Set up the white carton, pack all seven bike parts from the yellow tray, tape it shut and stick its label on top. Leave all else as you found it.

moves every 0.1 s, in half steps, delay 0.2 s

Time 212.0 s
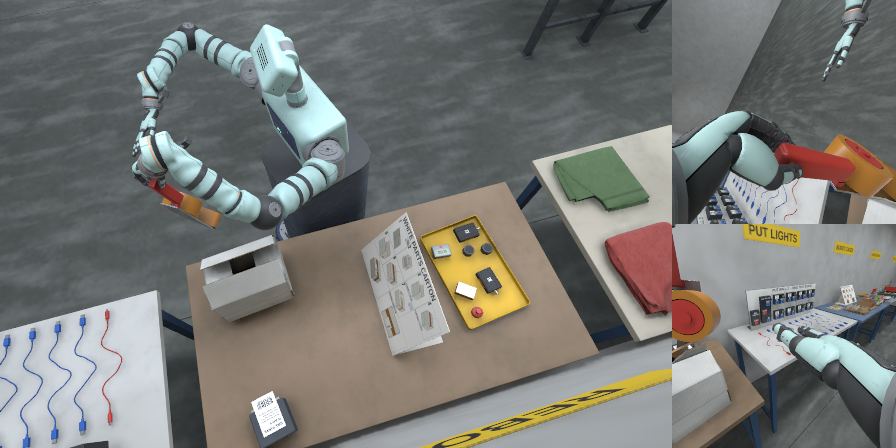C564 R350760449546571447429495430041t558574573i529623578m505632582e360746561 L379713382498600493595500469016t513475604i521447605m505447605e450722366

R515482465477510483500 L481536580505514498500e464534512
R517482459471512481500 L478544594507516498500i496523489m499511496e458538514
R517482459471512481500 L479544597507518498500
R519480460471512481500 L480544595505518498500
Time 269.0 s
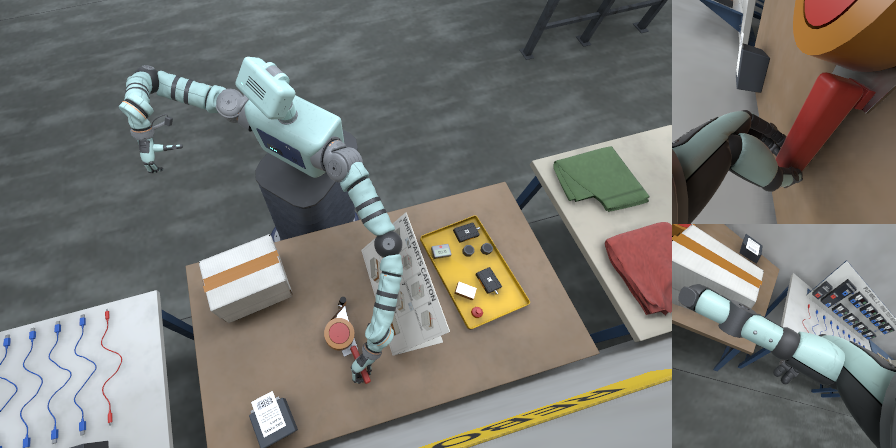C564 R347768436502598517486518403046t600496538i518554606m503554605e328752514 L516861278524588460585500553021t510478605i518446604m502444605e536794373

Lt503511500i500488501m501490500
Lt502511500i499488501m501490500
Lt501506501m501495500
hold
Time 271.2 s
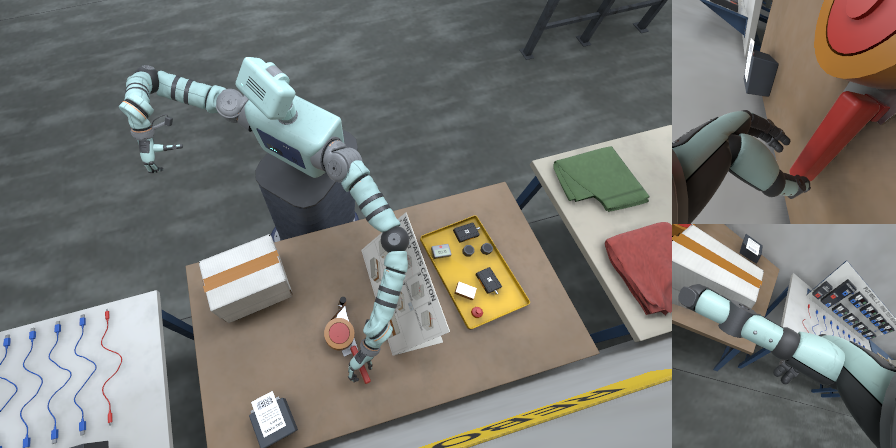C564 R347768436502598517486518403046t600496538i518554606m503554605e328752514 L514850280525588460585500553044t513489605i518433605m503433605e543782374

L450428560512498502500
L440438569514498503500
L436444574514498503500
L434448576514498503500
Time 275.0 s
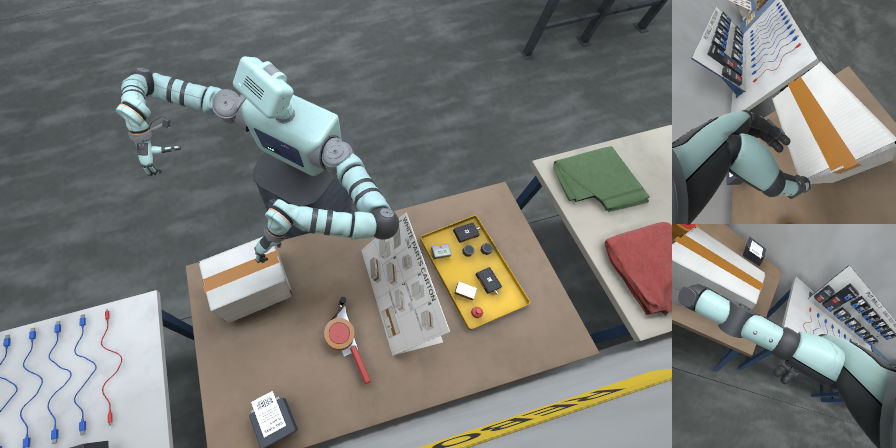C564 R345768432501598518492518402046t600496538i518554606m503554605e318752508 L442786365513599511577483562044t513489605i518433605m503433605e527751377

B505456556
B506451562
B507447568
B507443572
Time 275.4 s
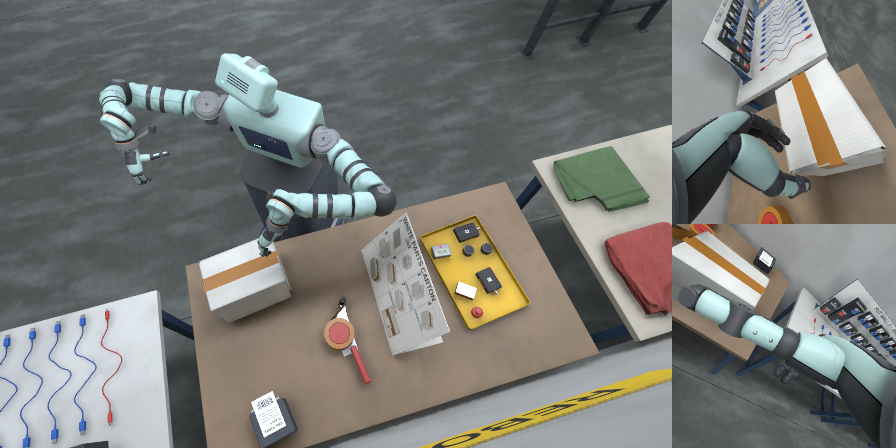C564 R337768422498598517508518402046t600496538i518554606m503554605e298752491 L444786372511599513566483573044t513489605i518433605m503433605e526751398

B508441575
B508439578
B508438579
B508438579
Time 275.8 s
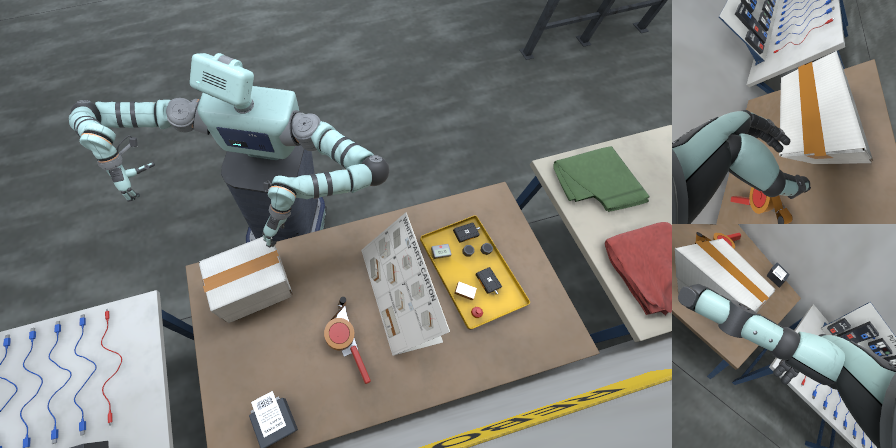C564 R330768406494598516530517406046t600496538i518554606m503554605e276752464 L445785382508599515548483586044t513489605i518433605m503433605e520751427

B509439578
B508440577
B508443574
B507446569
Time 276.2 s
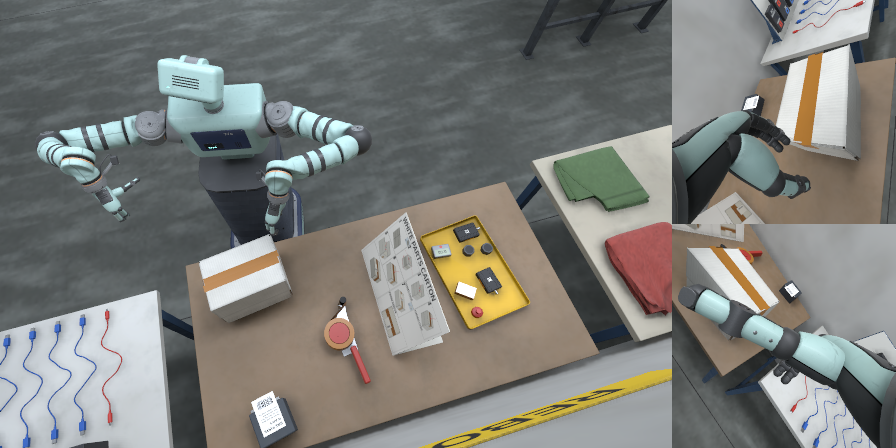C564 R327768390491598515549517415046t600496538i518554606m503554605e263752439 L445785391505599517528483594044t513489605i518433605m503433605e510751447

B506449564
R503496503500500500500 B505454559
B505459553
B504465545
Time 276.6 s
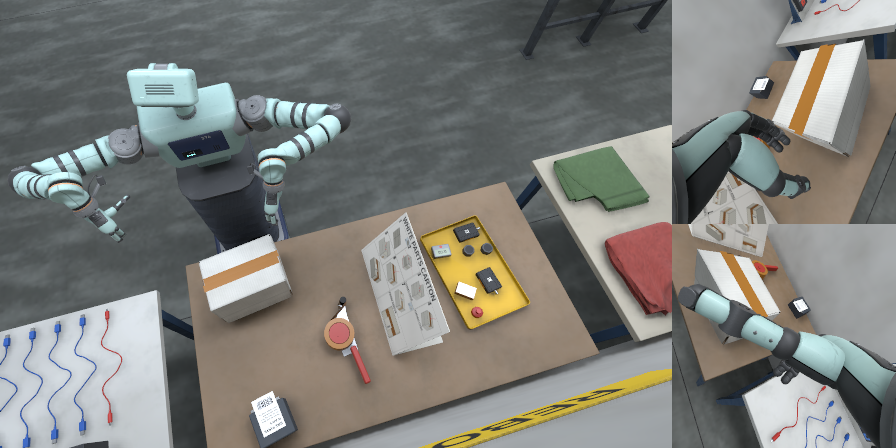C564 R327768371488598512568518429046t600496538i518554606m503554605e253752401 L442785400501598517504483598044t513489605i518433605m503433605e489751473

R505496504 B503471537
B502477529
B501484521
B501491512
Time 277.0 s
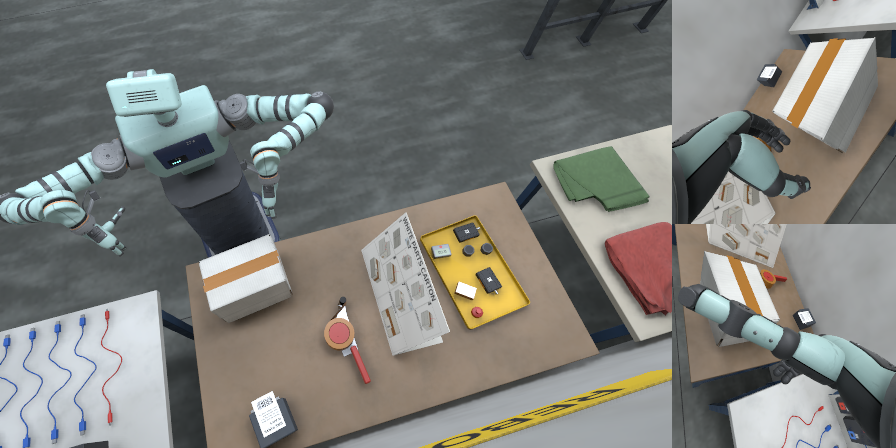C564 R330768361486598511577518439046t600496538i518554606m503554605e253752383 L439786405498598517491483598044t513489605i518433605m503433605e478751483

hold
hold
hold
hold
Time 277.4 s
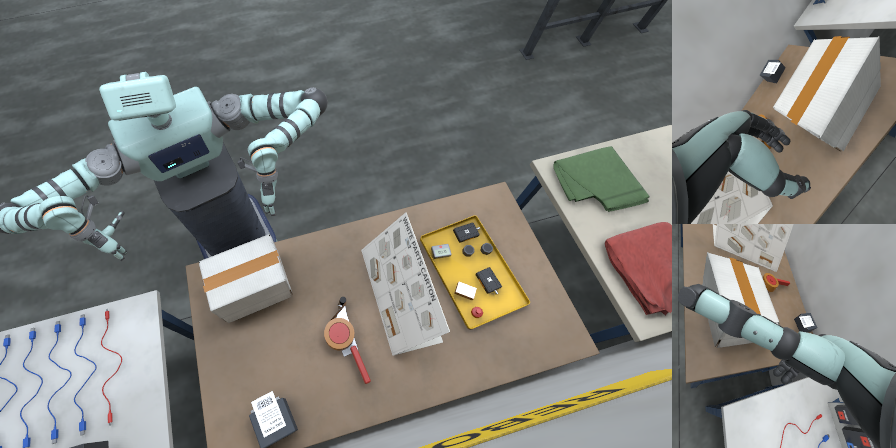C564 R330768359486598510579517441046t600496538i518554606m503554605e253752379 L439785406498598517488483598044t513489605i518433605m503433605e476751485

hold
hold
Lt507496500i501493500m500498501
Lt528482497i504475496m500483502
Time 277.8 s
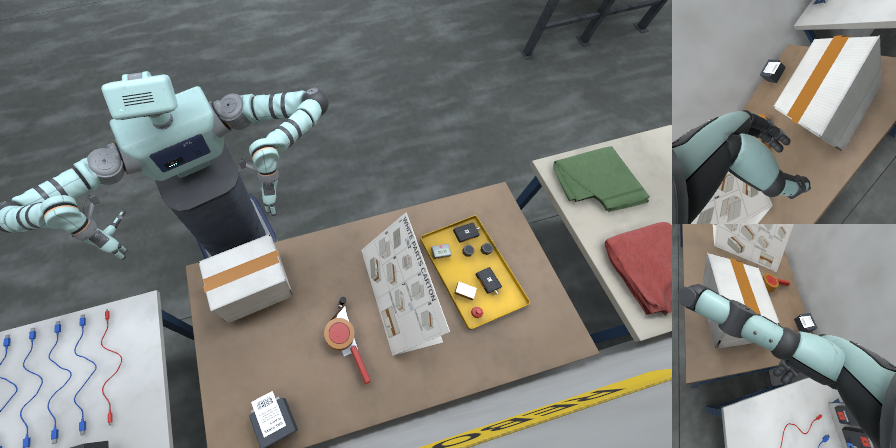C564 R331768359486598510579518441046t600496538i518554606m503554605e253752380 L439786406498598517488483598044t513489605i518433605m503433605e476751484

Lt542462486i507463489m500460496
Lt536446471i509460480m501445482
Lt519454471i507469478m501457479
Lt505471480i505481482m501474479
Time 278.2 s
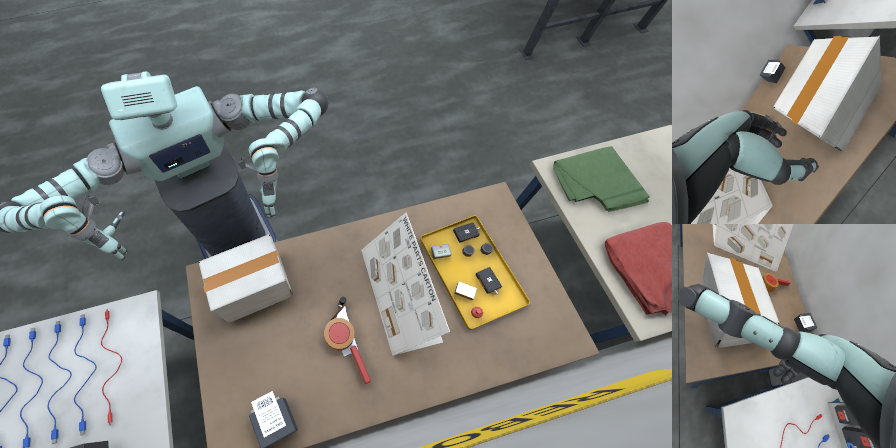C564 R331768359486598510579518441046t600496538i518554606m503554605e253752380 L439786406498598517488483598050t547466599i523403600m503405606e476751484

Lt499487491
Lt499494496
Rt500508506i501504499m501512503 Lt498497498
Rt492538526i504520498m501520504
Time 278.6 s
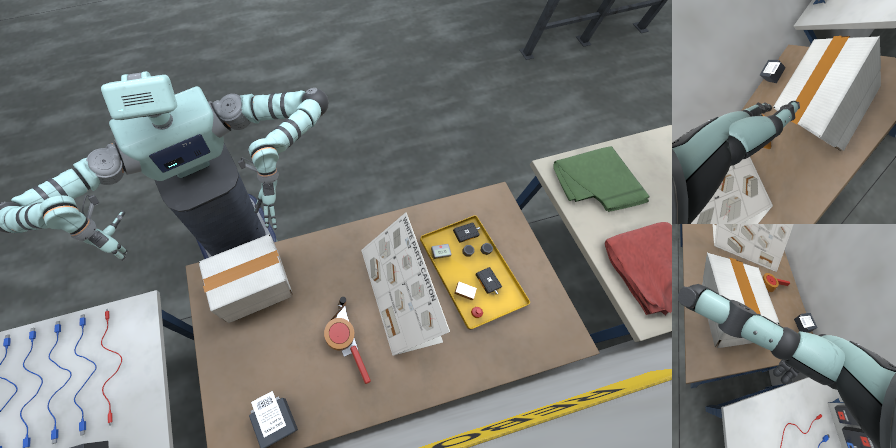C564 R331768359486598510579518441046t600496538i518554606m503554605e253752380 L439786406498598517488483598042t560429574i529378579m504369583e476751484

Rt471565534i505528497m501530503
Rt461567526i505531496m501537497
Rt469542513i505528494m500538491
Rt482519503i504527489m500532487
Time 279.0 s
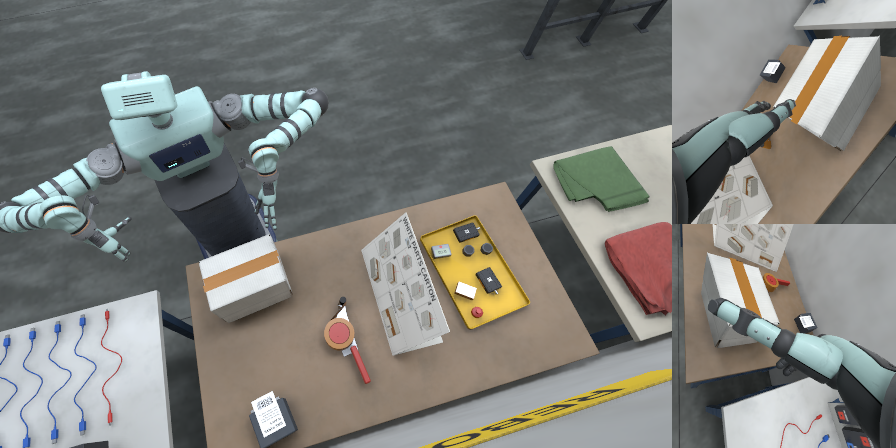C564 R331768359486598510579518441025t589540566i522576604m504579610e253752380 L439786406498598517488483598041t558426573i529378578m504368582e476751484

Rt489509500i504525485m500522487
Ri503522484m500519484
Rt495504500i502514488m500515485
Ri501509490m500511488
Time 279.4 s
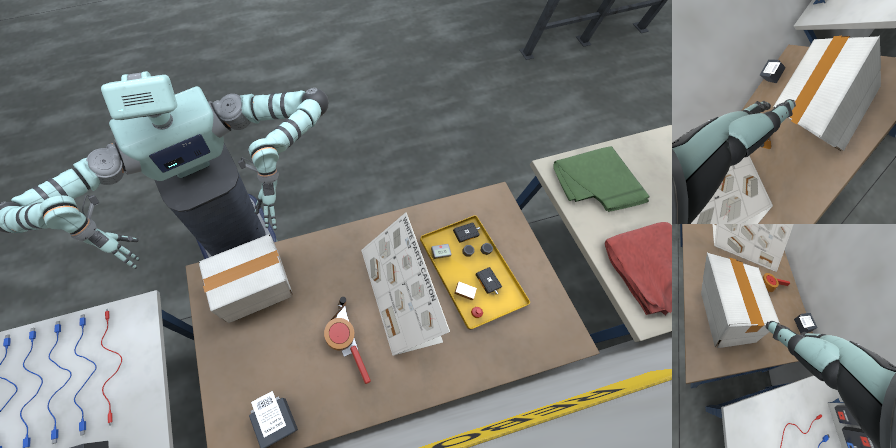C564 R331768359486598510579518441029t563570573i526606594m505616598e253752380 L439786406498598517488483598041t558426573i529378578m504368582e476751484

hold
hold
hold
hold
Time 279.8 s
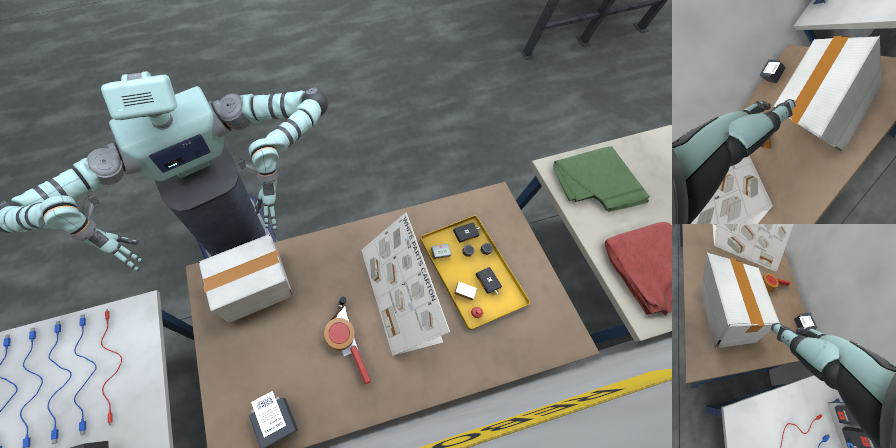C564 R331768359486598510579518441041t558573573i529622579m505631582e253752380 L439786406498598517488483598041t558426573i529378578m504368582e476751484

R501500503501502498500 L499500502499498502500
R510516502508508490500 L503512497497494514500
R517534500516514480500 L507526494495490526500
R522542499519516477500 L507534492493486531500
R522544499520516475500 L507534492490484533500
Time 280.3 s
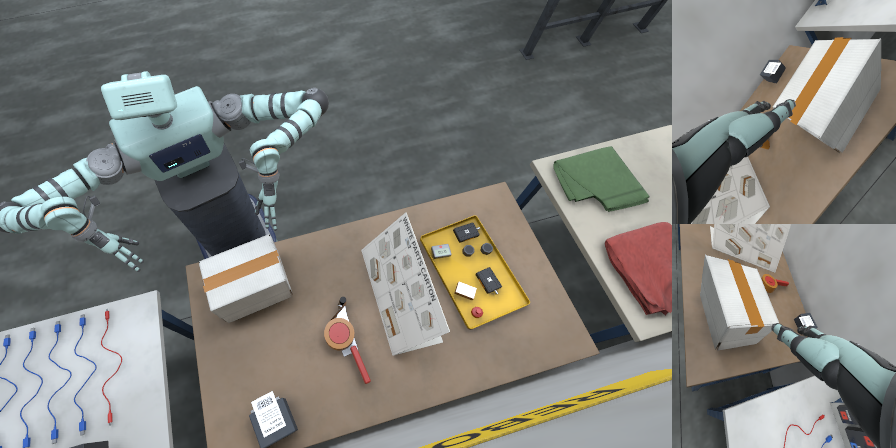C564 R333771359492598515577516439041t558574573i529622578m505632582e251754380 L439788405490598516487483598041t558426573i529378578m504368582e477754487

R522544499518518475500 L507534492491486531500
R522544499518518475500 L505534491493486531500
R522544499520518475500 L505534491492486533500
R522546499520518475500 L505536491492486533500
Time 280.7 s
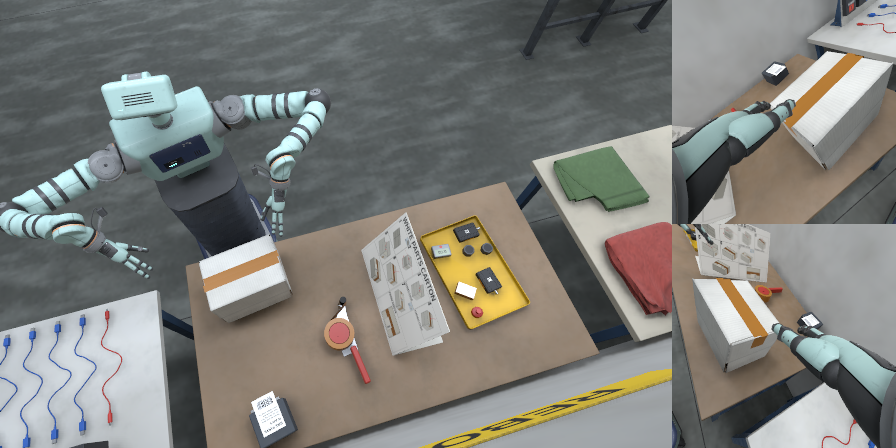C564 R338781359513595530571512431041t558574573i529622578m505632582e247758383 L440796403465593507480485597041t558426573i529378578m504368582e478760492

R523546500519518477500 L505536491493486531500
R523544502519516477500 L507536492493486531500
R521544501520516475500 L507536492493486531500
R521546501518518475500 L505536493493486531500
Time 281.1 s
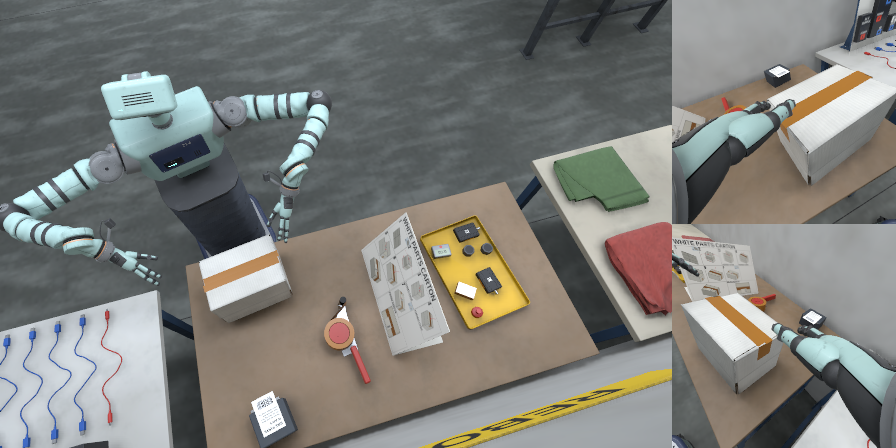C564 R344792359534585541564511424041t558574573i529622578m505632582e245764384 L441804400442582497473485595041t558426573i529378578m504368582e479766496

R523546502518518475500 L503536492493486531500
R523546502520518475500 L503536491492484533500
R523546500519518477500 L505536491492484533500
R523548500519518477500e504562500 L503538492493486531500
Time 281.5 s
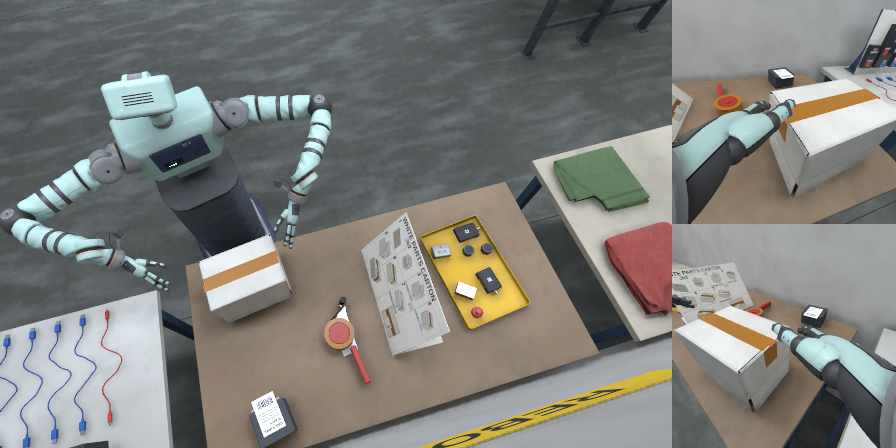C564 R350802359554570547555512418041t558574573i529622578m505632582e244773384 L441812397425565485467483593041t558426573i529378578m504368582e479774499

R523546502520518475500e505568504 L503538492493486531500
R523546502518518475500e506568507 L503536491493486531500
R522546504517518477500e509570510 L503536492493486531500
R522548504519518477500 L503536492493486531500
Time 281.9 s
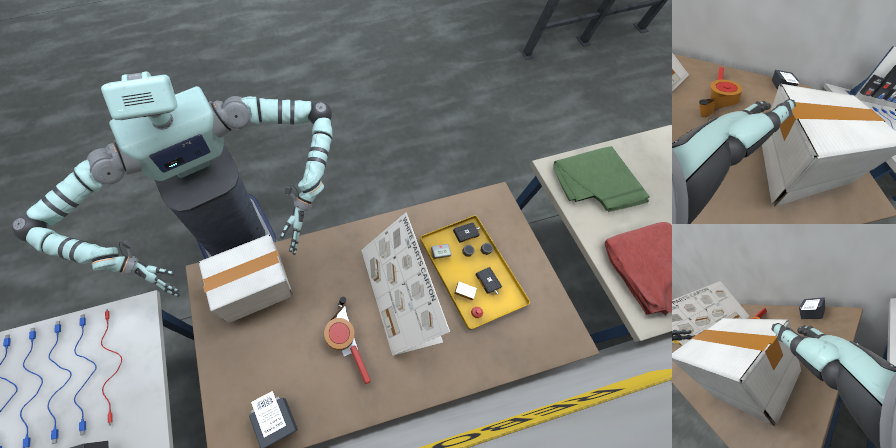C564 R356813359572550548546516413041t558574573i529622578m505632582e245786385 L442820395414543473461479590041t558426573i529378578m504368582e477787500

R523548502520518475500 L501536492493486531500
R523546502520516475500 L495536490491486529500
R524546505519518477500 L476532485487490519500
R528546506517518478500 L460526481485494505500
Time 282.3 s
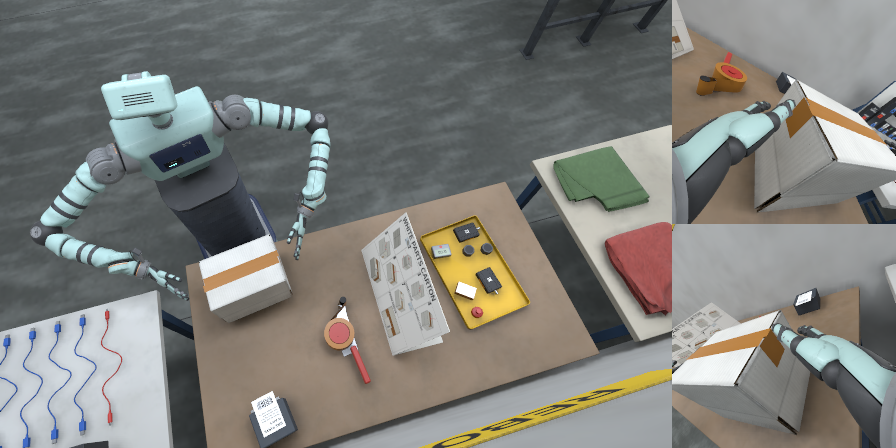C564 R362823359586529543538522410041t558574573i529622578m505632582e248804389 L443828392410519462458474587041t558426573i529378578m504368582e471805502

R538538512504512482500 L470514489491498501500
R545528517494504487500
R529514513494502493500 L499498502498500499500
R511502506
